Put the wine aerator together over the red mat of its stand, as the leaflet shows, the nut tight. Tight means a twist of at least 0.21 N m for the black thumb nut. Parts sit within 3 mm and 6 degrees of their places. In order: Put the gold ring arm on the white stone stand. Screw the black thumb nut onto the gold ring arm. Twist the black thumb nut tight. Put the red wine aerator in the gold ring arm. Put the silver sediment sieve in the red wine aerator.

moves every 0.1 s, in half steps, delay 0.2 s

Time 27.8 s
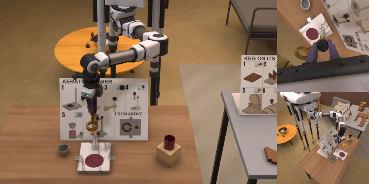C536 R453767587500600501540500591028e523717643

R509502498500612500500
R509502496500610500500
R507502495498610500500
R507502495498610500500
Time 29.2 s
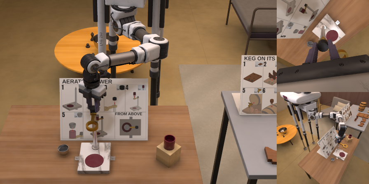C536 R454767587501600501585500447028e523720642

hold
hold
hold
R500500500500500500511
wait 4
R500500498500472500500
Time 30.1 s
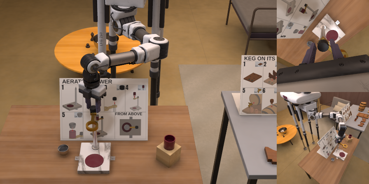C536 R454767587501600501585500447039e523720642

R503502496500428500500
R502502498498398500500
R502500500498390500500
R500500500500390500500
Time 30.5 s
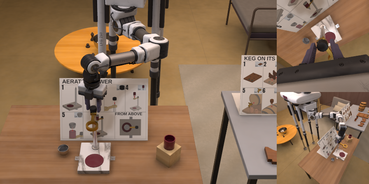C536 R454767587501600501598500478039e523719642

R500500500500388500500
R500500500500388500500
R500500500500390500500
R500500500500390500500
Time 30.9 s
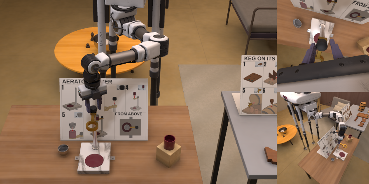C536 R454767587501600500583499555039e523717643

R498500500500390500500
R498500500500388500500
R500500500500388500500
R500500500500390500500e502494502
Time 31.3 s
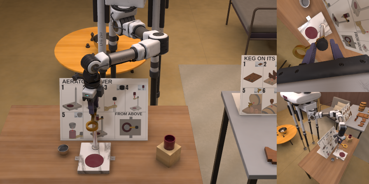C536 R454767587501600501518499598039e523715643

R500500500500390500500
R500500500500390500500
R500498500498388500500
R500500500498388500500
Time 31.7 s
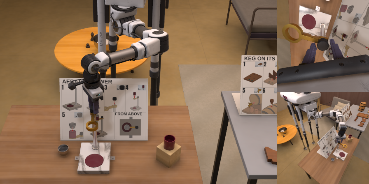C536 R454767587500600501442499581039e523713644

R500500500500390500500
R500500500500390500500
R500500500500390500500
R498500500500388500500
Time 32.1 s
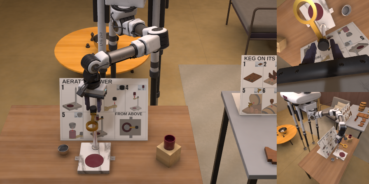C536 R454767587500600501401500514039e523709644

R498500500500388500500
R500498500500390500500
R500498500500390500500
R500500502500390500500
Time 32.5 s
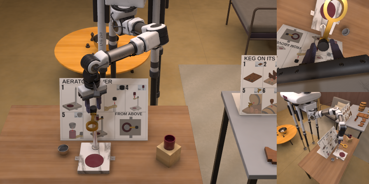C536 R454767587500600500422501438039e522705645

R498500500500390500500
R500500500500416500500e494488501
R500500500500460500500
hold
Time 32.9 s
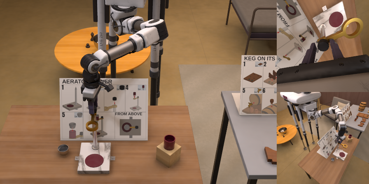C536 R454767587501600500488501401039e520700646

hold
R500500500500500500461
hold
hold
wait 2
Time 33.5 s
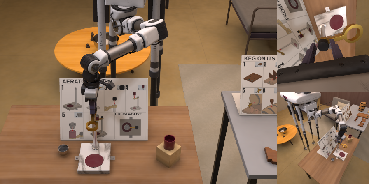C536 R454767587501600501498501400039e520700646

hold
R500500500500510500500
R500500500500550500500
R500500500500588500500
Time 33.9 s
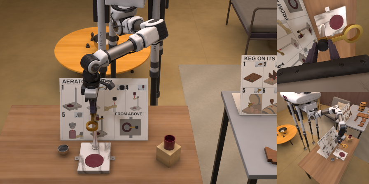C536 R454767587501600500497500400028e520700646

R500500502500606500500
R500500502500610500500
R502500502502612500500
R502500502500612500500
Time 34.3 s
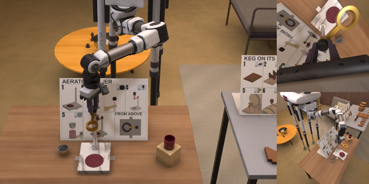C536 R454767587500600500439500420028e521703646

R502500502500612500500
R502500502502610498500
R502500502500610498500
R502500502500612500500
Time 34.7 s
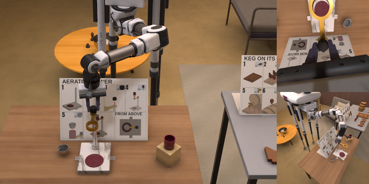C536 R454767586500600500401500489028e522707645

R502500502502612500500
R502500502500610498500
R504500503500610500500
R504500503502612500500
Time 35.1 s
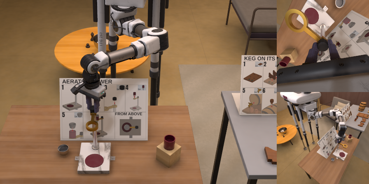C536 R454767586500600500423500564028e522711644

R504500503500612498500
R504502503500610500500
R504502503502610500500
R504502501500612498500
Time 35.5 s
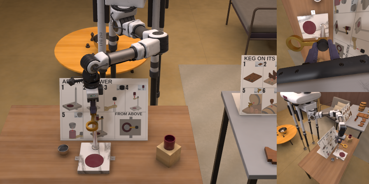C536 R454767587500600500493500600028e523713644

R504502501500612498500
R504502501500610500500
R504502501500610500500
R504502501500610498500
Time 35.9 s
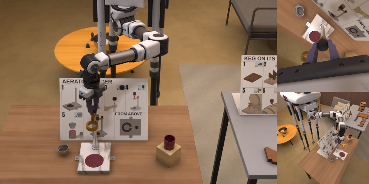C536 R454767587500600500567500574028e523716643

R504502501500612498500
R502502500500612500500
R502502500500610500500
R502502500500600500500
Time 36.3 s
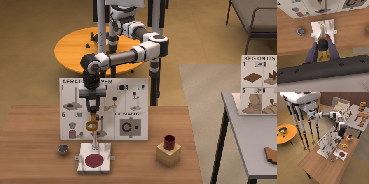C536 R454767587500600500600500503028e523718643

R502502500500562500500
hold
R502502500500504500500
hold
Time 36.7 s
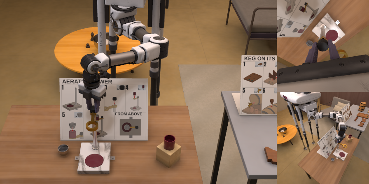C536 R454767587500600500585500448028e523719643

hold
R502502500500498500511
hold
hold
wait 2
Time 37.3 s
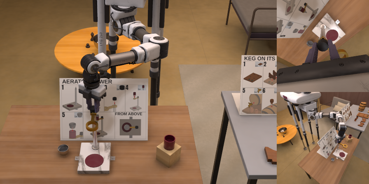C536 R454767587500600500585500447028e523719643

hold
R500500500500490500500e498508498
R500500500500450500500
R500500500500412500500
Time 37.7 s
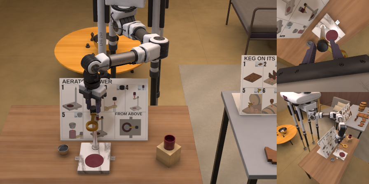C536 R454767587500600500586500448039e523719643

R500500500500392500500
R500500500500390498500
R500500500500390498500
R498498500500390500500
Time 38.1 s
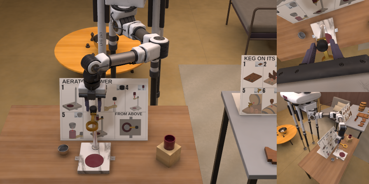C536 R454767587500600501600500508039e523719643

R500498500500388502500
R500500500500388500500
R500500500500390500500
R498500500500390500500
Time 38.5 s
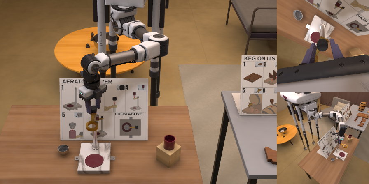C536 R454767587500600501563499578039e523717643

R500500500500388500500
R500500500500388500500
R500500500500390500500
R500500500500390498500
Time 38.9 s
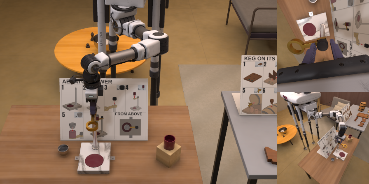C536 R454767587500600501487499599039e523714643

R500500500500390498500
R500500500498390500500
R500500500498388500500e501488504
R500500500500388500500
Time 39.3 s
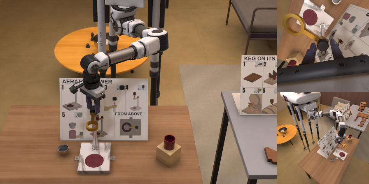C536 R454767587501600501420500560039e522711644

R500500500500390500500
R500498500500390500500
R500498500500388500500
R500500500500388500500
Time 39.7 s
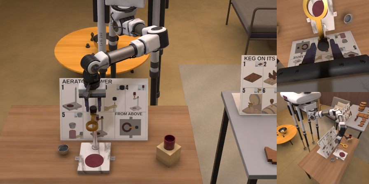C536 R454767587501600501401501484039e522708644

R500500500500390500500
R500500500500390500500
R500500500500390498500e495484503
R498500500500400500500
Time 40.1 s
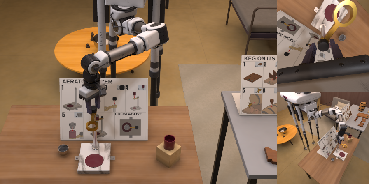C536 R454767587500600501443501418039e522704645

R500500500500438500500
hold
R500500500500496500500
hold
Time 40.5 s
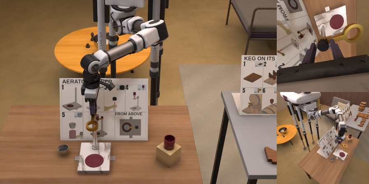C536 R454767587501600501497501400039e521701646

hold
R500500500500502500461
hold
hold
